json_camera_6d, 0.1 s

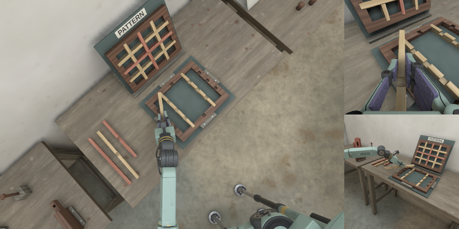R -44 12 1099, -12 -65 75, 99 -14 4, 15. Base. Camera 1162, 0 -20 -98
{"arm": {"position": [-0.044, 0.012, 1.099], "rotation": [-0.082, -0.743, -0.664, 0.989, -0.142, 0.036], "gripper": 0.015}, "base": [0.000, 0.000, 0.000]}

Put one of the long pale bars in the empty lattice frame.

{"arm": {"position": [-0.013, -0.002, 1.102], "rotation": [0.017, -0.749, -0.663, 1.000, 0.020, 0.003], "gripper": 0.000}, "base": [0.000, 0.000, 0.000]}
